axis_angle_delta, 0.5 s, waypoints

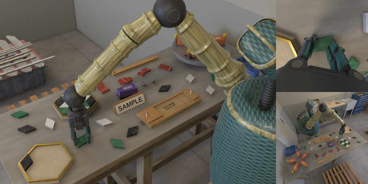R 747 -5 25, -1 0 -100, -93 -38 0, 42. Base. Camera 341 913 1039, 13 -78 -62, -99 -17 0

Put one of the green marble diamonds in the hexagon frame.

position: 0.1 0.0 1.7; gripper: 3.7
base: 0.1 0.0 0.0
